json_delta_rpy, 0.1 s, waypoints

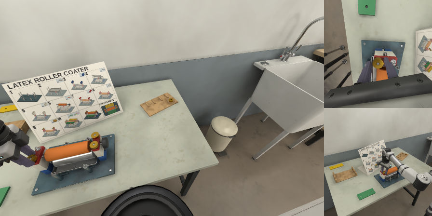R 558 374 136, 0 1 -100, 96 27 0, 35. Base. Head -15 45. Camera 248 -21 579, 68 -19 -71, -27 -96 0

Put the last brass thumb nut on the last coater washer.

{"arm": {"position": {"x": 1.9, "y": -4.5, "z": 35.9}, "rotation": {"roll": 0.0, "pitch": 0.0, "yaw": -0.1}}, "base": {"forward": -0.6, "left": -0.4, "turn_left": 0.0}}
